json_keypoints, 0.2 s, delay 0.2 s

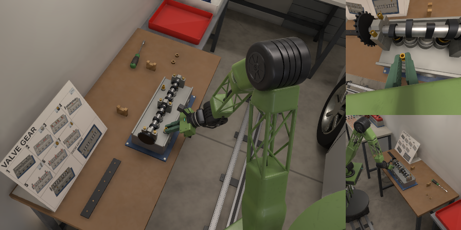R 638 34 101, 43 64 -63, 83 -56 0, 11. Base. Camera 78 484 1205, 45 -38 -81, -53 -84 11
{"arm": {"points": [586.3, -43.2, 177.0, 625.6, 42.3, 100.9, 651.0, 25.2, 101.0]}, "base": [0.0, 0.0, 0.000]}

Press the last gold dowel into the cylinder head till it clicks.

{"arm": {"points": [586.7, -44.0, 177.4, 621.5, 44.2, 100.9, 655.3, 21.4, 101.0]}, "base": [0.0, -0.1, 0.000]}
